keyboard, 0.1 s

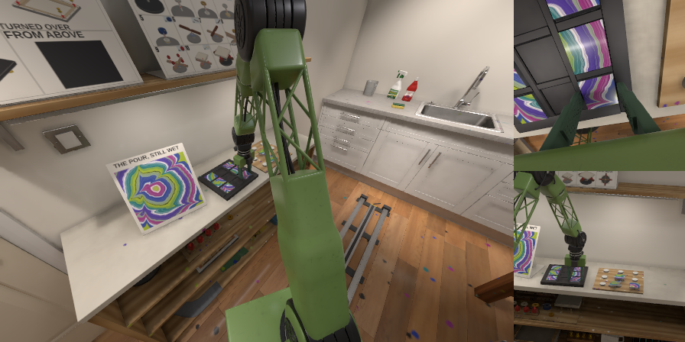R -64 610 720, 0 100 1, 64 -1 77, 58. Base. Camera 1482, 0 63 78, 100 0 0

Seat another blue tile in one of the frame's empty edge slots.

> d4 r10 w4 q2 l1
